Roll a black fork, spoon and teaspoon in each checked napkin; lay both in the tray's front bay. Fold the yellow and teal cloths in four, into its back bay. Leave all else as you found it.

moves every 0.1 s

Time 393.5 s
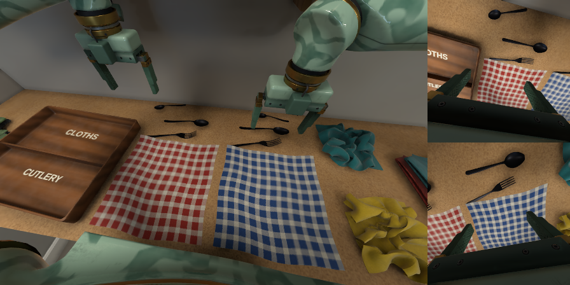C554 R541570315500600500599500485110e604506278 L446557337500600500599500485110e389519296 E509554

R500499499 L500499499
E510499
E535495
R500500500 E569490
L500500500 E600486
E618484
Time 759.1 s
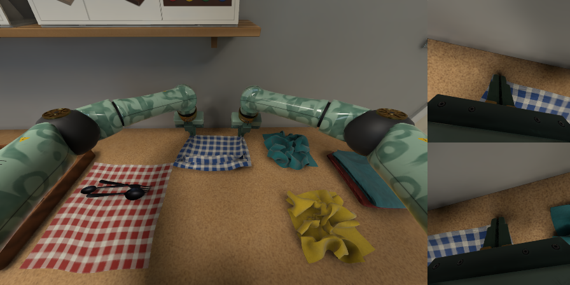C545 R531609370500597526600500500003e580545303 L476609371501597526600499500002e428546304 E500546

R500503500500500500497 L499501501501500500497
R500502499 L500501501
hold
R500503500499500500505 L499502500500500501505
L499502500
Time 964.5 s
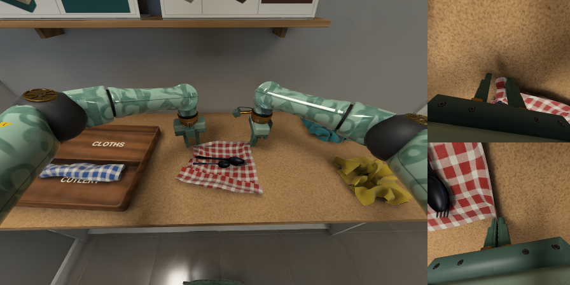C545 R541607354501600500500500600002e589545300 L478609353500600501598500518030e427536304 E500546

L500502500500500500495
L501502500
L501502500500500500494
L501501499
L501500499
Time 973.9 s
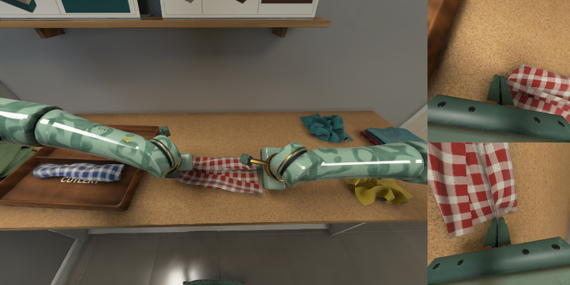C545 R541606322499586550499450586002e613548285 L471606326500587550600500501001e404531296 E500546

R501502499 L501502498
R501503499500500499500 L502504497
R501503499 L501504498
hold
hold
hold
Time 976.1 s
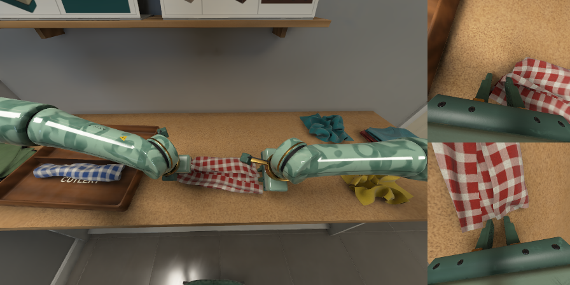C545 R541606317500592538503462592022e613546286 L470605321500590544600500501027e402529295 E500546

R501488491490510503503 L497487492491500500503
R501489493491512503500 L498488494492500500500
R501491494493513503500 L499492496494501500500
R500494495495515504500 L500495498495501500500
R500494495497516503500 L500495499496501500500
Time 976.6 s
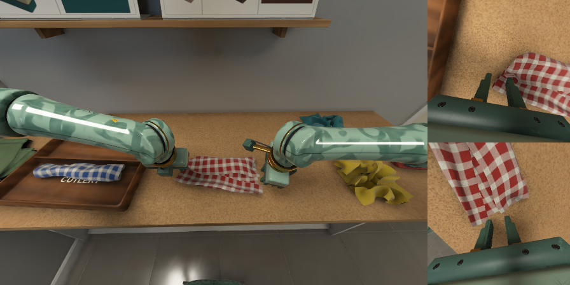C545 R542601313501597525526476593025e613541287 L469600319500595533600500500030e401525293 E500546

R500495495497517503500 L500495499497501500500
R500495496498517503503 L500496498497502500500
R501496496498518503500 L500496499497502501500
R501495496498518502500 L500496499497502501503
R500495495497519503500 L501497499
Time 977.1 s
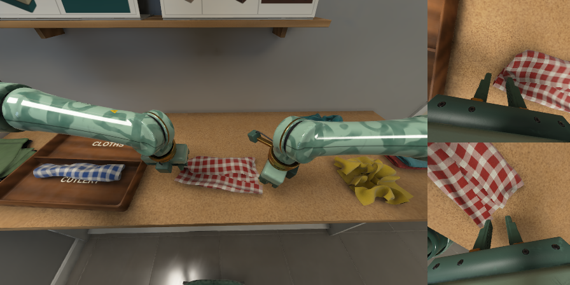C545 R542599311503598521555481581028e611537288 L469598318500596527600501497033e401523293 E500546

R500496495497519503503 L500497499498501500500
R500496496498518503500 L500497499497502500500
R500496496498518503500 L501497499496502500500
R499496496498518503500 L501497499497502500500
R499497497497518503500 L501497499497502501500
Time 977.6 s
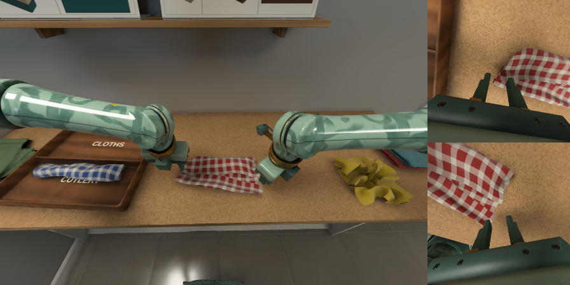C545 R542597309504599516580488558031e611534288 L469597318501597522600501494033e401523292 E500546

R499497497497518503500 L500498499497501501500
R499497497498518503503 L500498499497501500503
R499498497498517502500 L501498499497502500500
R499498497498517502500
R499498497498517503500 L501499500498501501500
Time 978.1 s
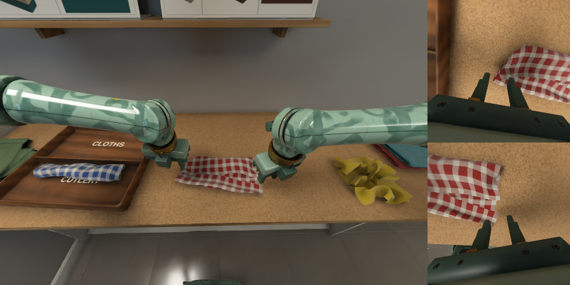C545 R541596308504599511595493530034e610531288 L470596318501598517600501491036e401522293 E500546

R499498497498516503500 L501499499497501501500
R499499498498515503500 L501499499497502500500
R499499499498514502503 L501499500498502500500
R499499499498514502500 L501499500498501500500
R498499499498514502500 L501499500498501500500
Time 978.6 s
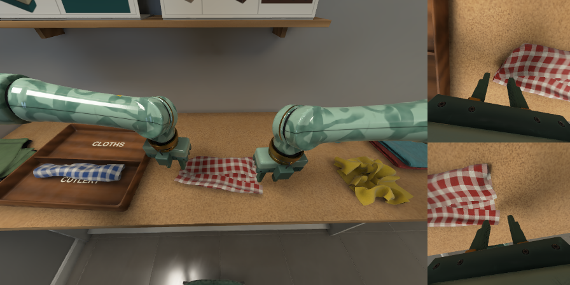C545 R541596307502600507600498506037e610529288 L470596318500599513599501489036e402522293 E500546

R498499499499513502500 L501499500498501500500
R498499499499511502500 L501499500498501500500
R499499498499507501500
hold
hold
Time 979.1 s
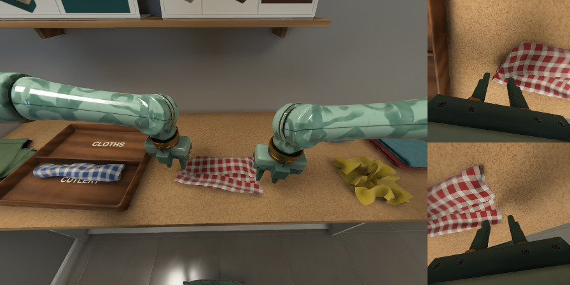C545 R540595307500600505599501487037e610528288 L471595318500599510599501487036e403522294 E500546

R500500500
hold
hold
R498504499499501500500 L502505496498502501500
R496509498498502500495 L504510493496505501495
R495514498497502501500 L505514491494507501500
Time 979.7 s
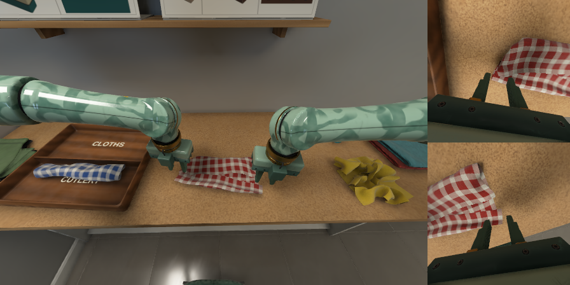C545 R539598307500600503599500485032e609529289 L472598316500600506598501483031e404524295 E500546

R494515499497502501497 L504515492494507500495
R496516499498502500500 L503516493495506500500
R497516499499502500500 L502517495497504500500
R499516499 L501516497
R500514499 L501514498
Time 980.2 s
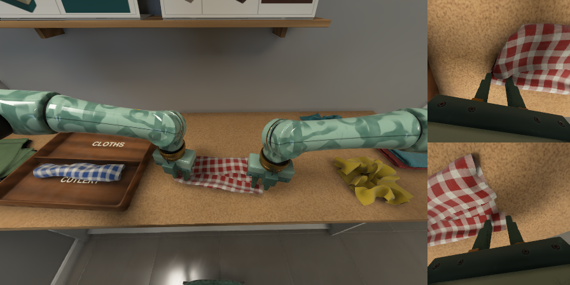C545 R538607306500600500598500482030e607535291 L473607314500600500597500475029e406530296 E500546

R500508499 L500508499
hold
L500499499500500500497
L500499499
hold
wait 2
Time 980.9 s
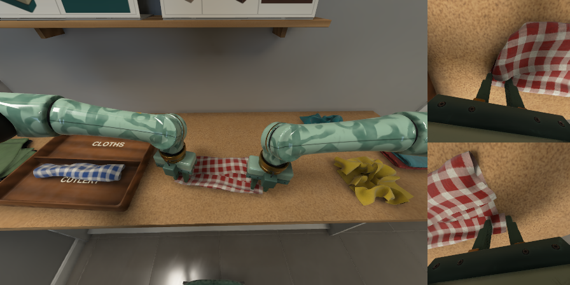C545 R538608306500600500598500482030e607536291 L473608314500600500597500475026e406531297 E500546

hold
R500500500 L500500499500500500503
R500501500 L500501499
R500502499 L500502500
R500502499 L500502500500500500497
R500502499500500500495 L500501499500500500494
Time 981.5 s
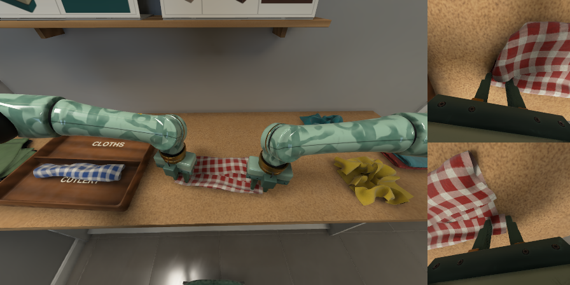C545 R538609306500600500598500482030e607537291 L473609314500600500597500475029e406532297 E500546

R499502500 L500501499
R499502500 L500502500
R500502499 L500502500
R500503499
hold
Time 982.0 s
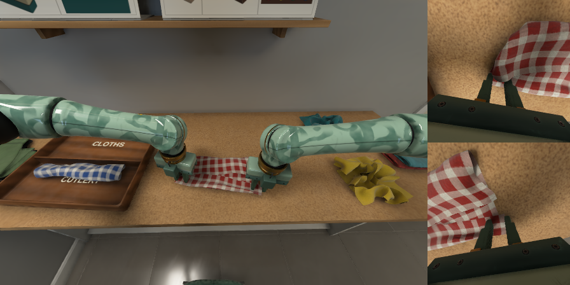C545 R538610306500600501598500482025e607537292 L473610314500600500597500475024e406532297 E500546

R500502499
hold
R500502499499500500495 L500502499500500500495
hold
R500502499500500500495
hold
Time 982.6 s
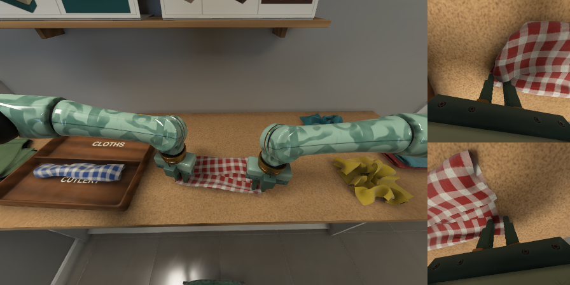C545 R538610306500600500598500482020e607537292 L473609314500600500597500475019e406532297 E500546

R500502499500500500495 L500501499500500500496
hold
L500502500
hold
R500501500500500500496 L500501499500500500495
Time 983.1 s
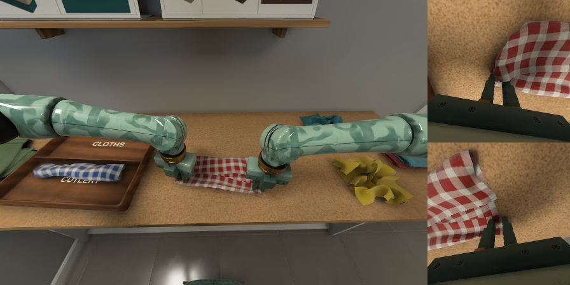C545 R538609306500600500598500483012e607537292 L473609314500600500597501475011e406532297 E500546

R500502500
L500502500
hold
R500502500499500500496 L500502500499500500497
hold
hold
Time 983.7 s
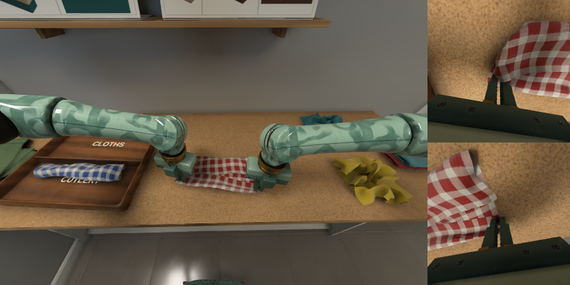C545 R537610306500600500598500483007e606537292 L473609314499600500597501475007e406532297 E500546

hold
R500502500500500500497 L500501499500500500497
hold
R501502499500500500507 L500502500500500500506
hold
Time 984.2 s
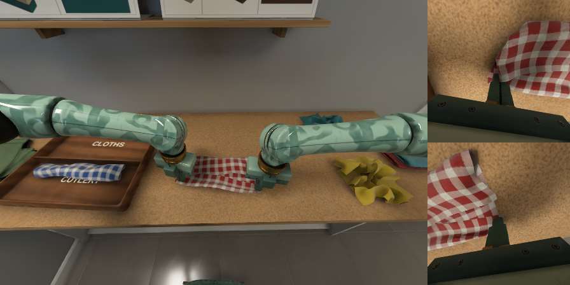C545 R538609306500600500598500483002e607537292 L473609314499600500597501475004e406532297 E500546

hold
R500502500 L500502500500500500497
hold
L500502499500500500506
R500502500500500500497
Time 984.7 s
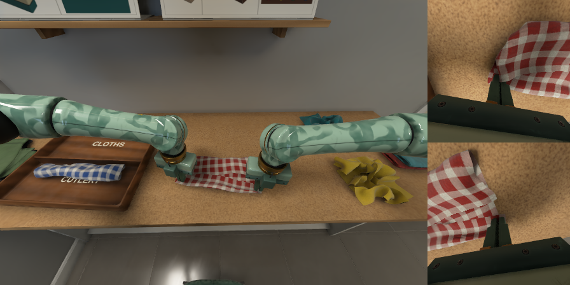C545 R538609306500600500598500483003e607537292 L473609314499600500597501475003e406532297 E500546

L500501500500500500497
hold
L500502500
hold
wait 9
R500500499500495500510 L500499499
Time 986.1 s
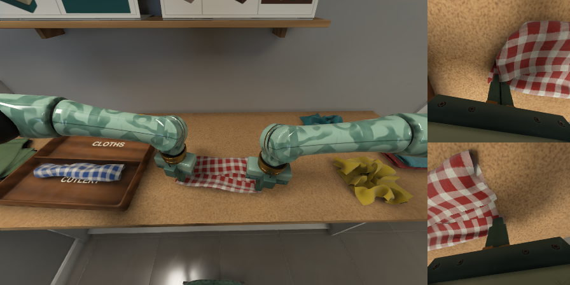C545 R538609306500600500598500483000e607537292 L473609314499600500597501475001e406532297 E500546

R500497499500489500500 L499497497
R501495498500485500500 L499495497500500499500
R501492498500484500506 L499493496
R501492498501483500500 L500493496
R500493498501483500504 L500493496499500500500
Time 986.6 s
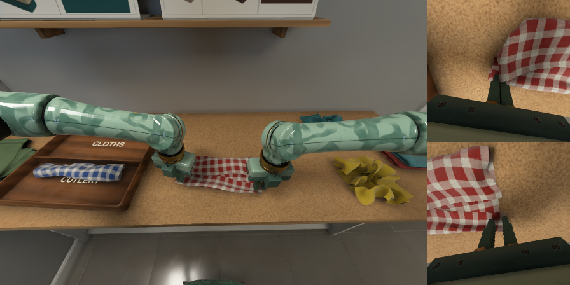C545 R538607306500600500600500505016e607536291 L473607312500600500597500475001e405530296 E500546

R500493498500484500500 L499494497
R500494499500487500500 L499494497
R500496500500492500500
hold
hold
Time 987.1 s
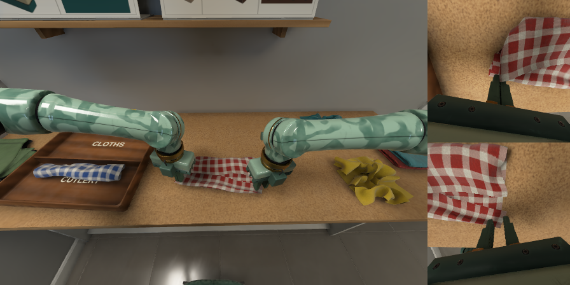C545 R538604305500600500596500527020e608536291 L472605311500600500597500475001e405528296 E500546

hold
R500499499500495500500 L500498499500505500510
R500498499500490500503 L500497499500510500509
R500497499501488500500 L500497500500512500500
R500497499501487499500 L500497500500513500504
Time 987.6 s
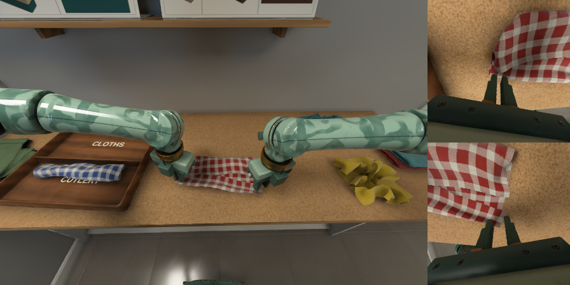C545 R538604305500600500593500538023e608536290 L472604311500600499593500464009e404529296 E500546

R500498499500485499500 L500497500501515500500
R500498498500485500500 L499497499501515500505
R500498498500484500500 L499497499500516500500
R500498499500483500503 L500497499500517500506
R499498499500483500500 L500498500500517500500
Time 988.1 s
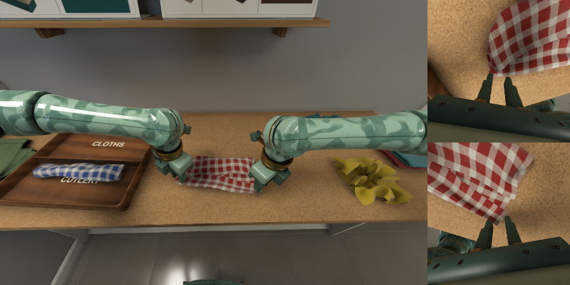C545 R538603305500600500578500562026e608537290 L472603311500600500580500439024e404530295 E500546

R499498499501483500500 L500499500500517500503
R500499498501483500500 L500499499500518500500
R500500498500484500500 L500499499500518500503
R500500498500486500500 L500499500500518500500
R499500499500486500503 L500500500500519500500
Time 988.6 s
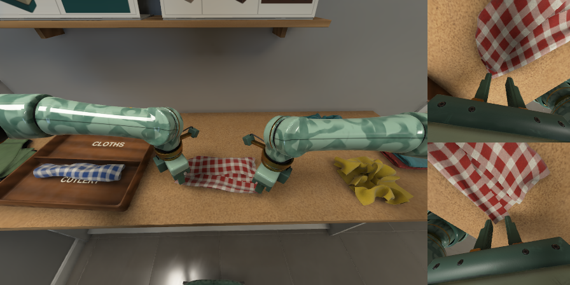C545 R538603304500600500557500582026e608538290 L472602311500600500556500417030e403532295 E500546

R499500499500486500500 L500500500500519500500
R500500499500487500500 L500500501500519500504
R500500498501487499500 L500500501500519500500
R500500498501487499500 L500501501500518500500
R499501498500487500500 L500501501500518500500
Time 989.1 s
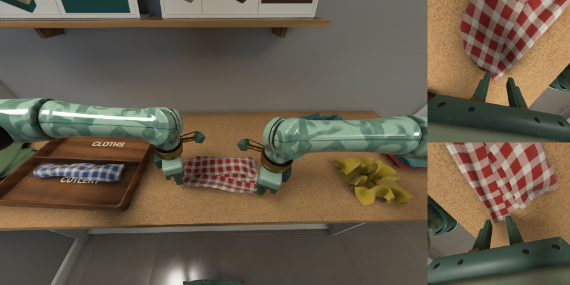C545 R537603304501600500535499594029e608540290 L472603312500600500524500403034e403535295 E500546

R499501499500487500503 L500501501500518500504
R500501499500487500500 L500501501500517500500
R500501499500488500500 L500501501500516500500
R500501499500489500500 L500501501501516500500
R500502499500490500500 L500502500501515500500
